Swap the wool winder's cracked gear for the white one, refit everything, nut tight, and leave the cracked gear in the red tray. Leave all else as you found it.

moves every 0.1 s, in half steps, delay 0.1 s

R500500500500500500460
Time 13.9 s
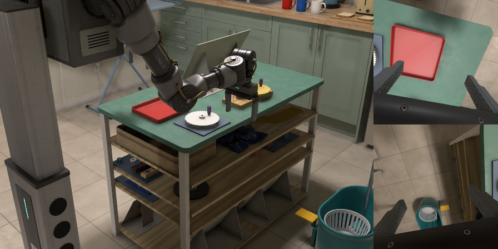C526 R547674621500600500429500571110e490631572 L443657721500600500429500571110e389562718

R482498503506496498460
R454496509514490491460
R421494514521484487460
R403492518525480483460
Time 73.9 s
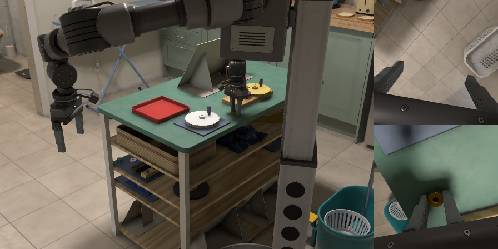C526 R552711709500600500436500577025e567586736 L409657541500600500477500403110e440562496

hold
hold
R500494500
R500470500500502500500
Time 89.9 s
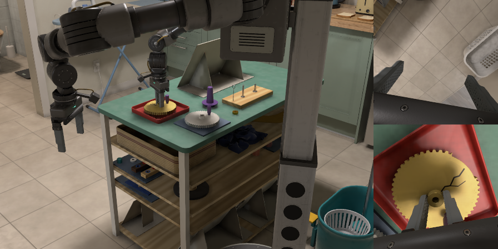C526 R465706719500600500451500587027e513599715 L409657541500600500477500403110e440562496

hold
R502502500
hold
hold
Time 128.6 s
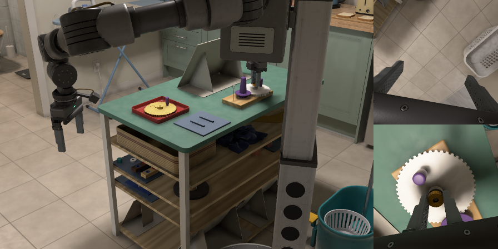C526 R582698763500600500537500407026e581568740 L409657541500600500477500403110e440563496

R500498500500622500500
R500498500500622500500
R500498500500624500500
R500498500500622500500
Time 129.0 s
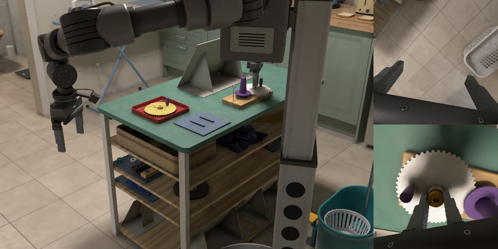C526 R582698763500600500459500409026e581568740 L409657541500600500477500403110e440563496

R500498500500624500500
R500498500500622500500
R500498500500600500500
R500498500500556500500
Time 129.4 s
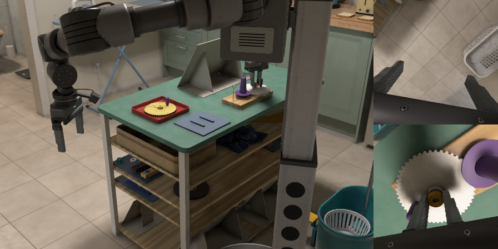C526 R582698763500600500406500466026e582569740 L409657541500600500477500403110e440563496

hold
hold
R500498500500500500500
R500498500500500500514
hold
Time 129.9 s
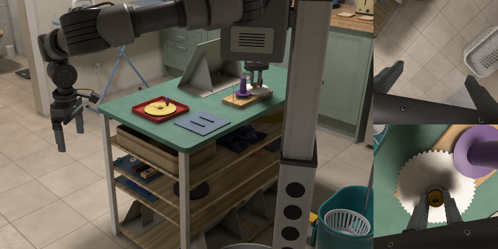C526 R582698763500600500402500481026e582569740 L409657541500600500477500403110e440563496

hold
hold
R500500498500492500500
R500500498500456500500
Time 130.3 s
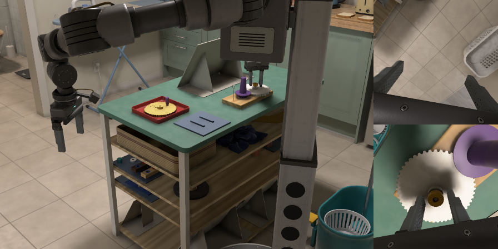C526 R582698763500600500402500481040e582568740 L409657541500600500477500403110e440563496

R500500500500414500500
R500500500500386500500
R502500500500378500500
R502500498500378500500
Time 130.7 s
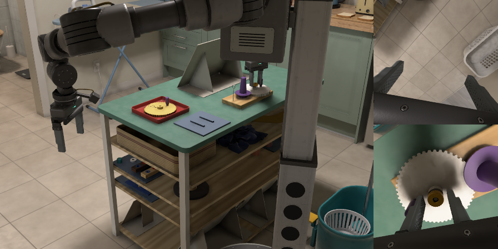C526 R582698763500600500420500440040e582568740 L409657541500600500477500403110e440563496

R500500500500378500500
R500498500500378500500
R500498500500378500500
R500500500500378500500
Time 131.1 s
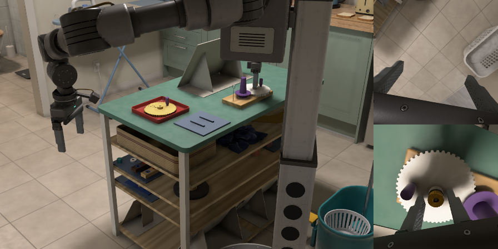C526 R582698763500600500488500401040e582568740 L409657541500600500477500403110e440563496

R500500500500378500500
R500500500502378500500
R500500500502378500500e490498503
R500500500500378500500
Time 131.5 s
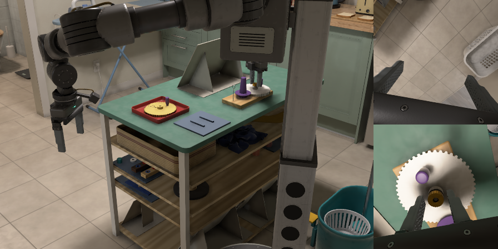C526 R582698763500600500563500422040e581568740 L409657541500600500477500403110e440563496

R498498500500378500500
R502498500500378500500
R502500500500378500500
R500500500500376500500
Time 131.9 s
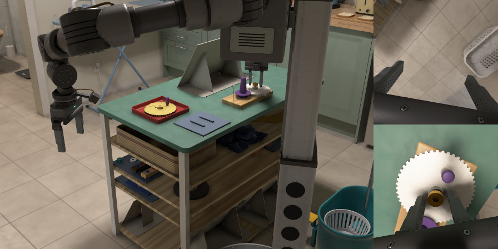C526 R582698763500600500600500490040e580568740 L409657541500600500477500403110e440563496

R500500498500378500500
R500500500500378500500
R500500500500378500500
R500500500500378500500
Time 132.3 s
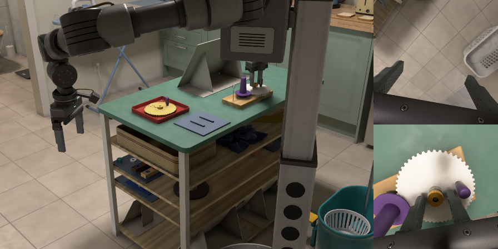C526 R582698763500600500576500565040e580568740 L409657541500600500477500403110e440563496

R500500498500378500500
R500498500500378500500
R500500500500378500500
R500500500500378500500
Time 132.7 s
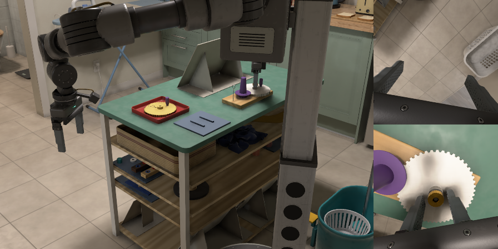C526 R582698763500600500507500600040e580568740 L409657541500600500477500403110e440563496

R500500500500386500500
R500498500500422500500
R500498500500464500500
hold
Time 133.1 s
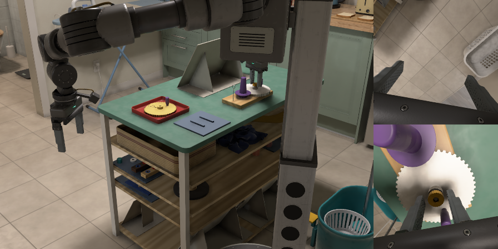C526 R582698763500600500440500580040e579568740 L409657541500600500477500403110e440563496

hold
R500500500
R500500500500500500460
hold
hold
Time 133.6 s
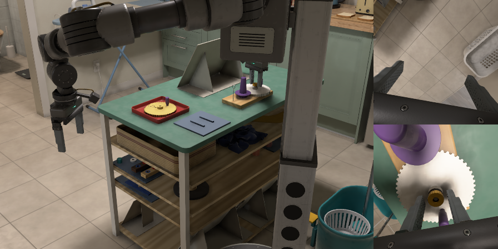C526 R582698763500600500437500578038e579568740 L409657541500600500477500403110e440563496

hold
hold
hold
R500500500500524500500
R500500500500566500500
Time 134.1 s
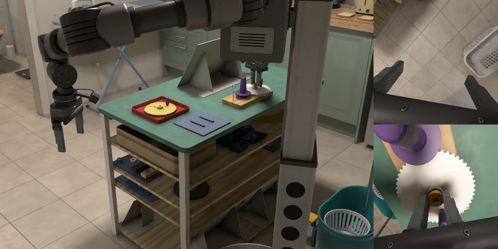C526 R582698763500600500437500578025e579568740 L409657541500600500477500403110e440563496

R500500500500604500500
R500500500500620500500
R500500500500624500500
R500500500500622500500
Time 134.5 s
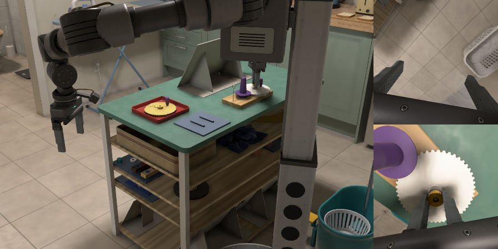C526 R582698763500600500487500599025e580568740 L409657541500600500477500403110e440563496

R500500500500622500500
R500500500500622500500
R500500500500624500500
R500500500500624500500
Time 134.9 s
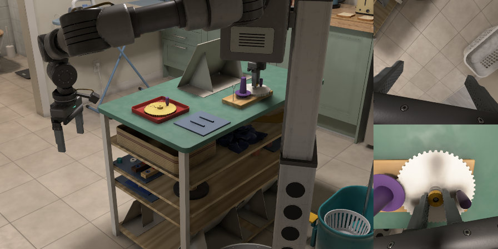C526 R582698763500600500562500578025e580568740 L409657541500600500477500403110e440563496

R500500500500624500500
R500500500500622500500
R500500500500622500500e496498500
R500500500500622500500
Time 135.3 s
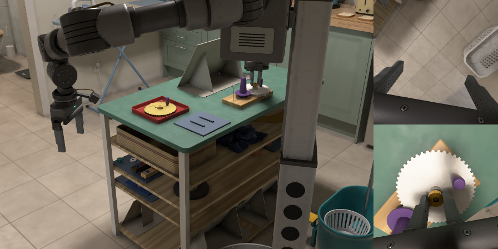C526 R582698763500600500600500510025e581568740 L409657541500600500477500403110e440563496

R500500500500622500500
R500498500500622500500
R502498500500622500500
R502498500500622500500
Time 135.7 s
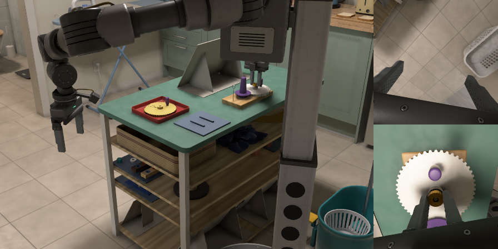C526 R582698763500600500576500435025e581568740 L409657541500600500477500403110e440563496

R502498500500622500500
R502498500500622500500
R502498500500624500500
R502498500500622500500
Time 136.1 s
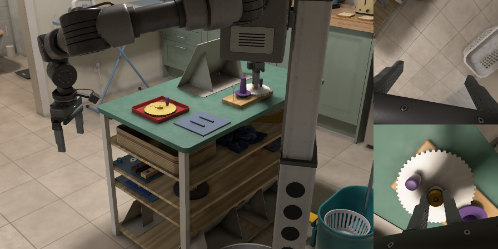C526 R582698763500600500507500400025e581568740 L409657541500600500477500403110e440563496

R502498500500624500500
R500498500500622500500
R500498500500622500500
R500498500500622500500
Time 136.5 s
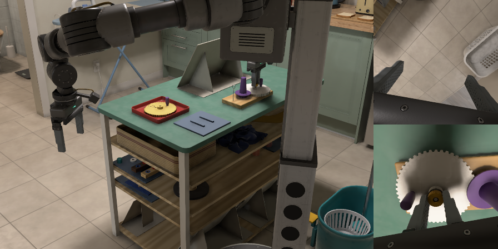C526 R582698763500600500433500425025e582568740 L409657541500600500477500403110e440563496

R502498498500600500500
R502498498500556500500
R500498498500520500500
hold
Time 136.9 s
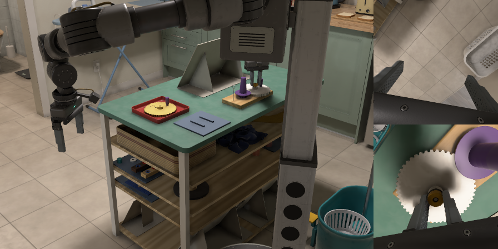C526 R582698763500600500402500480025e582568740 L409657541500600500477500403110e440563496

hold
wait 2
R500498498500500500515
hold
hold
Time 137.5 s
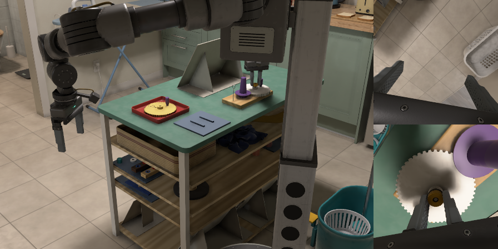C526 R582698763500600500402500481025e582568740 L409657541500600500477500403110e440563496

R500498500
hold
hold
R500500500500476500500
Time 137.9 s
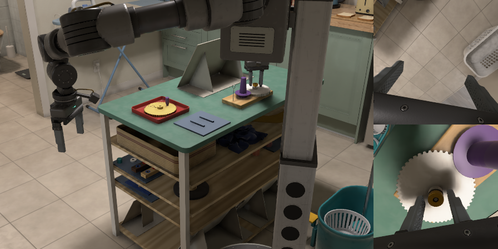C526 R582698763500600500402500481040e582568740 L409657541500600500477500403110e440563496

R500500500500436500500
R500500500500400500500
R502500500500384500500
R500500500500382500500
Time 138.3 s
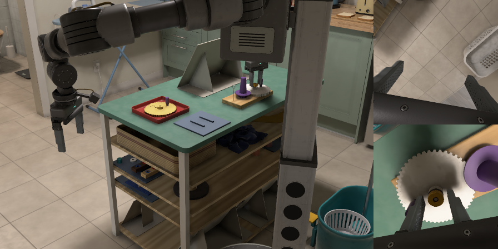C526 R582698763500600500419500441040e582568740 L409657541500600500477500403110e440563496

R500500500500382500500
R500498500500382500500
R500498500500380500500
R500498500500380500500
